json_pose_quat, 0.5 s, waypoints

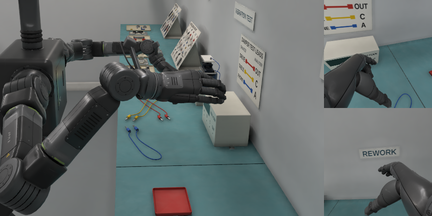R 453 -378 484, 49 63 -61, 87 -29 39, 96, tips 15 -12 123, 21 106 124, 4 106 125, -13 107 122, -28 104 102. L 477 344 233, -9 -60 -79, -100 1 10, 72, tips 15 12 123, 15 -106 124, 6 -44 75, -10 -40 66, -22 -39 60. Base. Camera 279 -1304 823, 9 92 -37, 100 -9 2
{"right": {"position": [0.453, -0.378, 0.484], "rotation": [0.087, -0.677, -0.588, -0.433], "gripper": 0.096, "thumb": [0.015, -0.012, 0.123], "index": [0.021, 0.106, 0.124], "middle": [0.004, 0.106, 0.125], "ring": [-0.013, 0.107, 0.122], "little": [-0.028, 0.104, 0.102]}, "left": {"position": [0.477, 0.344, 0.233], "rotation": [0.259, 0.677, -0.663, 0.190], "gripper": 0.072, "thumb": [0.015, 0.012, 0.123], "index": [0.015, -0.106, 0.124], "middle": [0.006, -0.044, 0.075], "ring": [-0.010, -0.040, 0.066], "little": [-0.022, -0.039, 0.060]}, "base": [0.000, 0.000, 0.000]}

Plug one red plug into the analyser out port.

{"right": {"rotation": [0.086, -0.678, -0.588, -0.433]}, "left": {"position": [0.440, 0.423, 0.165], "rotation": [0.225, 0.697, -0.661, 0.164], "gripper": 0.071, "index": [0.016, -0.106, 0.124], "middle": [0.006, -0.043, 0.075], "ring": [-0.010, -0.040, 0.067], "little": [-0.021, -0.040, 0.060]}}
